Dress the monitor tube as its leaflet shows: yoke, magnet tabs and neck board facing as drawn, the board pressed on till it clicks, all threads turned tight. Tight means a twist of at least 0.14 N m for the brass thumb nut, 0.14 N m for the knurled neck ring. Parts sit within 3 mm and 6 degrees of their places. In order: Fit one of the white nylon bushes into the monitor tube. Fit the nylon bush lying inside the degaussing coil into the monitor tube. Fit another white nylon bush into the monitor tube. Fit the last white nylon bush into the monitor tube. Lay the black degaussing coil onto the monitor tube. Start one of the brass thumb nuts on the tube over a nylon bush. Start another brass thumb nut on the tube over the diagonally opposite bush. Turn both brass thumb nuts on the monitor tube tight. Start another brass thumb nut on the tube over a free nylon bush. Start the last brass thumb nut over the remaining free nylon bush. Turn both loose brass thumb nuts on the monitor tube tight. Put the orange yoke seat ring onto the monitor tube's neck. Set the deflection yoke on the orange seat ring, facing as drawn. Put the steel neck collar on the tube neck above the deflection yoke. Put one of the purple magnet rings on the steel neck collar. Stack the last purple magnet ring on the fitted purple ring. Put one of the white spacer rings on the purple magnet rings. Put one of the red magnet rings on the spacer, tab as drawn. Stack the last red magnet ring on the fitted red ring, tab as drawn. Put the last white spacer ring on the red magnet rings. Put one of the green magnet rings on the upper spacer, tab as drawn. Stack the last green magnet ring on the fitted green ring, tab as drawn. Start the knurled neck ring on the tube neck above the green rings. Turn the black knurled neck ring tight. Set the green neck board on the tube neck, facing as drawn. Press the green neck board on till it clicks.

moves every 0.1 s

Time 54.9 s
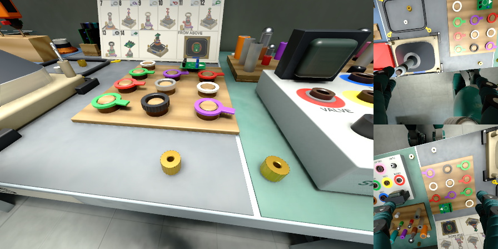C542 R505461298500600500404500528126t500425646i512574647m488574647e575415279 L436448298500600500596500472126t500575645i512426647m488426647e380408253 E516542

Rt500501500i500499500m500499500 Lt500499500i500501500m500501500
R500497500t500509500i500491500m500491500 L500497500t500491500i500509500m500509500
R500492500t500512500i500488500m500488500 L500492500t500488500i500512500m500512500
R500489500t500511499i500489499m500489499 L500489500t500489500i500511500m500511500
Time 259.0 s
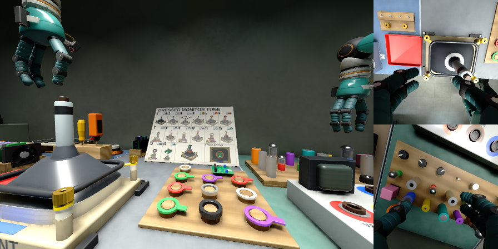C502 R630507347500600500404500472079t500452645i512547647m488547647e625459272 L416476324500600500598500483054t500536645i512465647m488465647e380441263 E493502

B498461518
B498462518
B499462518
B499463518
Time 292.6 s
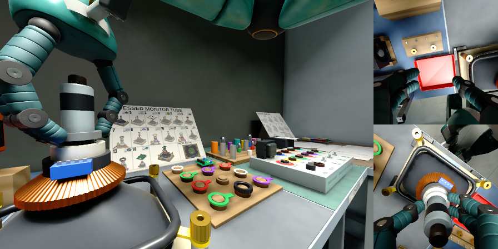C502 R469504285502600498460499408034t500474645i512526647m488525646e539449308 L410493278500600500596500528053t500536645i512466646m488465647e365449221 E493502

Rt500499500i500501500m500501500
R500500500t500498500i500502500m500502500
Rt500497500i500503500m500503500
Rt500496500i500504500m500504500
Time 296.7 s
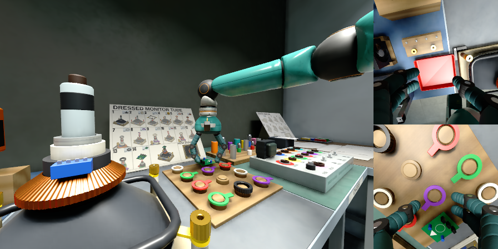C502 R519536357500600500401500514049t500466645i512533647m488532646e577469311 L410492278500600500596500528053t500536645i512466646m488465647e365449221 E493502

R501520499
R500516499e498504501
R500511499
hold
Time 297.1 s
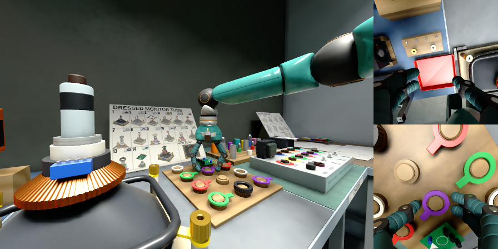C502 R519542357500600500401500514049t500466645i512533647m488532646e577472311 L410492278500600500596500528053t500536645i512466646m488465647e365449221 E493502

hold
hold
Rt500505500i500495500m500495500
hold
Rt500505500i500495500
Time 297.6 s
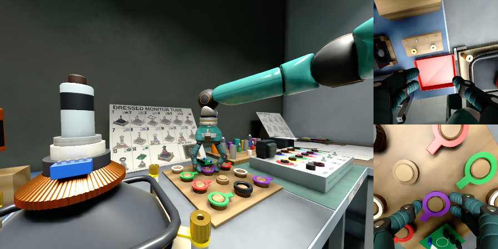C502 R519543357500600500401500514042t500470645i512529647m488529646e577472311 L410492278500600500596500528053t500536645i512466646m488465647e365449221 E493502

Rt500505500i500495500m500495500
Rt500502500i500498500m500499500
Rt500505499i500497499m500497499
Rt500508498i500494499m500495499
Ri500494498m500494498
Rt500509498i500493499m500493499
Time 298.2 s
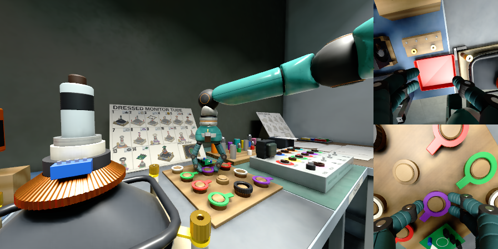C502 R519543357500600500401500514037t500473645i512527647m488527646e577472311 L410492278500600500596500528053t500536645i512466646m488465647e365449221 E493502

hold
Rm500493499
Ri500493498
hold
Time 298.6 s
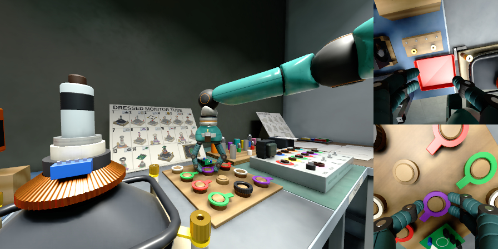C502 R519543357500600500401500514037t500473645i512527647m488527646e577472311 L410492278500600500596500528053t500536645i512466646m488465647e365449221 E493502

R500496500
R500487500
R496476494500501500500
R488468483
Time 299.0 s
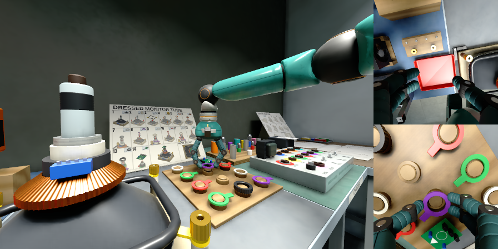C502 R519537356500600500401500515037t500473646i512526646m488527646e578469311 L410492278500600500596500528053t500536645i512466646m488465647e365449221 E493502

R481462473500502500500
R476460465500503500500
R473459461500503500500e494475498
R473460459499503500500
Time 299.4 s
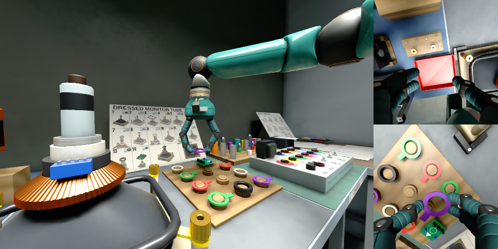C502 R509520342500600501402500519037t500473646i512526646m488527646e577460310 L410492278500600500596500528053t500536645i512466646m488465647e365449221 E493502

R472461459499503500500
R471462459499503500500
R471463458500503500500
R471464457500503500500e477475496
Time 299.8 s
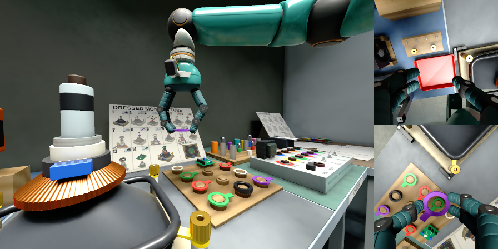C502 R496503324500600501403500523037t500473646i512526646m488527646e569451310 L410493278500600499596500528053t500536645i512466646m488465647e365449221 E493502

R471465457499503500500e474473494
R470466457499503500500
R469468455499503500500
R469470454500503500500
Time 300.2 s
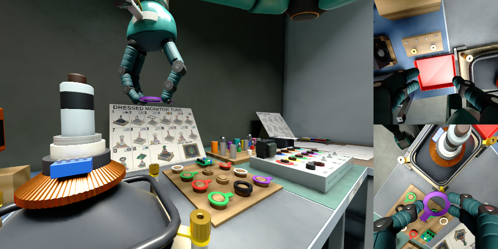C502 R483488304500600500404500528037t500473646i512526646m488527646e557439307 L410492278500600499596500528053t500536645i512466646m488465647e365449221 E493502

R470477455500502500500
R471487458499502500500
R478499469499502500500
R488510482e487497496
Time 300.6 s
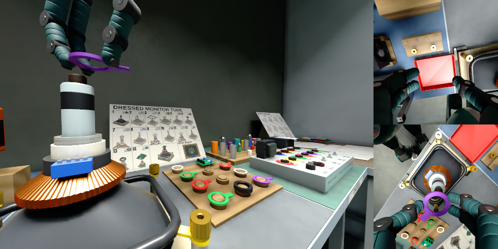C502 R471482287500600500405500531037t500473646i512526646m488527646e543433303 L410492278500600500596500528053t500536645i512466646m488465647e365449222 E493502

R495512493e495500499
Re499502501
R500502500
hold
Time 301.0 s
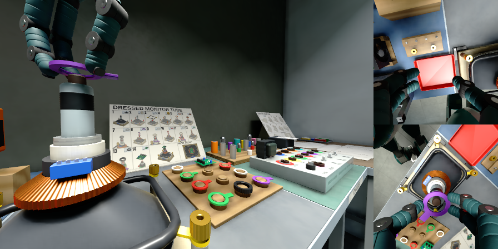C502 R470485285500600500405500531037t500473646i512526646m488527646e542433302 L410492278500600500596500528053t500536645i512466646m488465647e365449221 E493502

hold
R500504500502499500500
R499509500503498500500
R499514500
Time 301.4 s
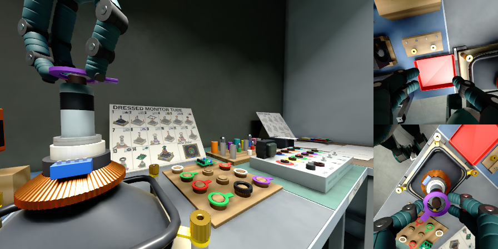C502 R469487285500600502405500530037t500473646i512526646m488527646e541434302 L410492278500600500596500528053t500536645i512466646m488465647e365449221 E493502

R500518500
R500526500
R500531501
R500527500
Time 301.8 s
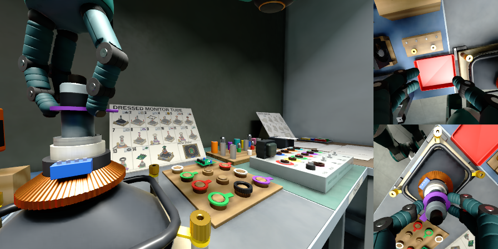C502 R469498285500600502404500529037t500473646i512526646m488527646e541439305 L410492278500600500596500528053t500536645i512466646m488465647e365449221 E493502

R500519500t500507498i500495499m500495499
R500510500t500502500i500498500m500498500
Rt500499500i500501500m500501500
Rt500498500i500502500m500502500
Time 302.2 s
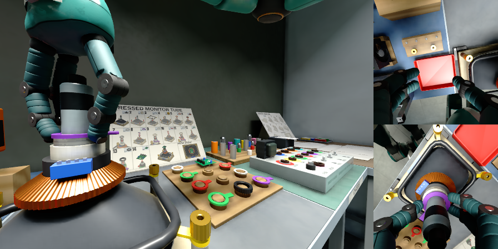C502 R469503285500600502404499529040t500471646i512528647m488528647e540442306 L410492278500600500596500528053t500536645i512466646m488465647e365449221 E493502

Rt500497500i500503500m500504500
Rt500496500i500504500m500504500
Rt500496500i500504500
Rm500502500
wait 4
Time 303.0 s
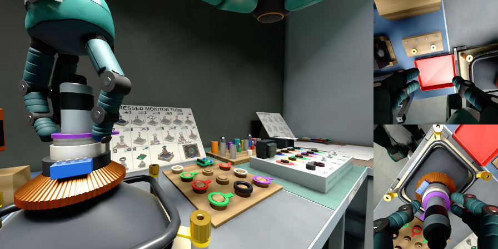C502 R469503285500600502404499529049t500466646i512532647m488532647e540442306 L410492278500600500596500528053t500536645i512466646m488465647e365449221 E493502

R500492500
R500484503e501490496
R504483518e508491498
R510488534500501500500
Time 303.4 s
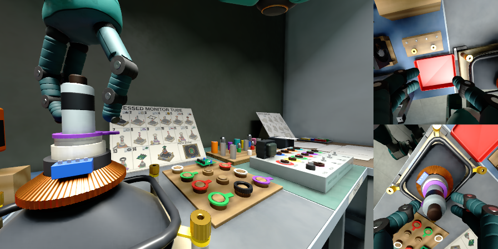C502 R471497290500600502405499530049t500466646i512532647m488532647e542439305 L410492278500600500596500528053t500536645i512466646m488465647e365449221 E493502

R520496545
R529502550500502500500
R536506549500502500500
R540509545500502500500e539509504
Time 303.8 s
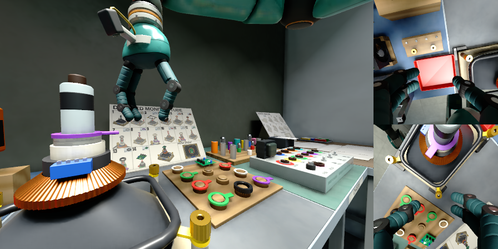C502 R484498311500600502405499532049t500466646i512532647m488532647e556443308 L410492278500600500596500528053t500536645i512466646m488465647e365449221 E493502

R543513541500502500500
R545515538
R548517534499501499500
R549518532500502499500
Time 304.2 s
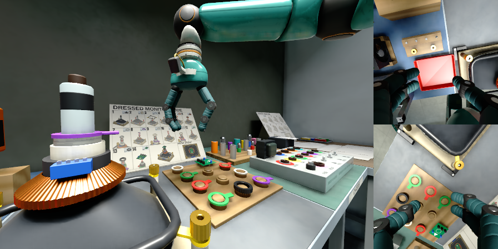C502 R504505327500600501406500534049t500466646i512532647m488532647e574449309 L410492278500600500596500528053t500536645i512466646m488465647e365449221 E493502

R550520529500502500500e540512492
R550522525500502500500e539509489
R551524522500502500500
R552526519500502500500
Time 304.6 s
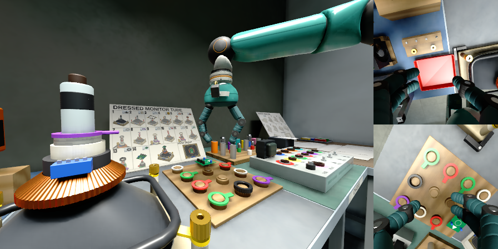C502 R527515338500600500407500537049t500466646i512532647m488532647e591454304 L410492278500600500596500528053t500536645i512466646m488465647e365449221 E493502

R552528514
R551529509500502500500
R545529503e529508482
R538527498e523505484
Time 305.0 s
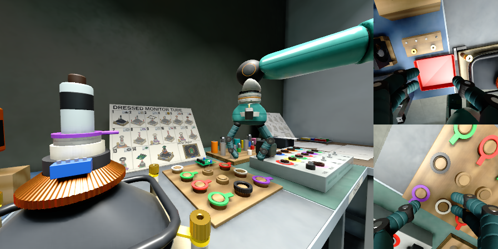C502 R548528340500600500408500539049t500466646i512532647m488532647e606460297 L410492278500600500596500528053t500536645i512466646m488465647e365449221 E493502

R527521496
R517514496
R508507497
hold
